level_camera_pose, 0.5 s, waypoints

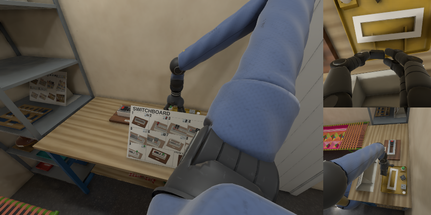R 84 557 652, -1 100 1, 89 1 -46, 38, tips 0 -31 176, 15 29 178, -15 29 178. Head -58 36. Camera 648, 0 59 81, 100 0 0
R521639413499600501589501454038t500500500i500500500m500500500 E500500

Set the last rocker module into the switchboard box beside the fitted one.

R493636422500600502547501412022t500513496i500490497m500490497 E501500
